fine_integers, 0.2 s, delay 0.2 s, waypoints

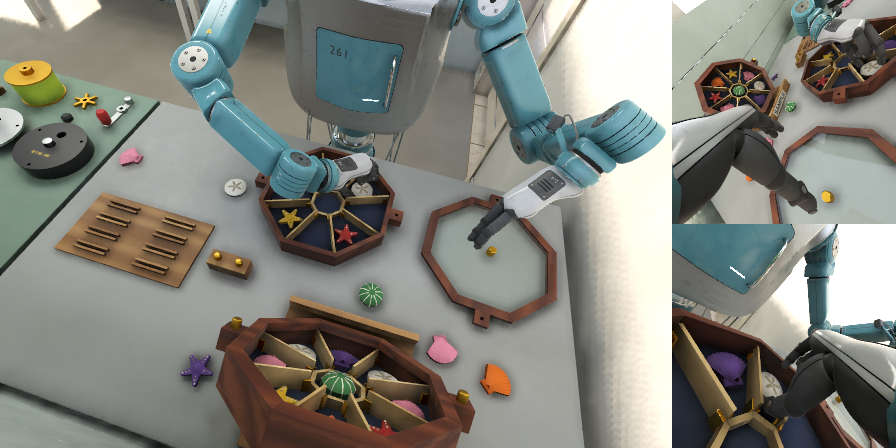R 384 87 37, -28 29 -91, -63 67 41, 34, tips 15 13 124, 15 80 125, 6 44 66. L 480 354 132, 0 0 -100, -71 71 0, 96, tips 15 12 123, 21 -106 124, 4 -106 125. Base. Camera 885 115 629, -54 -8 -84, -26 96 7
38428,8699,3655,10807,-27253,-5771,3438,1515,1270,12414,1504,7972,12523,600,4445,6552,48034,35355,13234,-12031,28993,16,9600,1519,1198,12310,2120,-10566,12424,410,-10619,12530,0,0,0

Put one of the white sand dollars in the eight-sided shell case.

38399,8700,3586,10800,-27287,-5668,3416,1518,1400,12414,1506,7994,12525,605,4451,6447,48035,35368,13224,-12152,28997,46,9600,1518,1198,12310,2120,-10565,12424,410,-10619,12530,9,71,-1
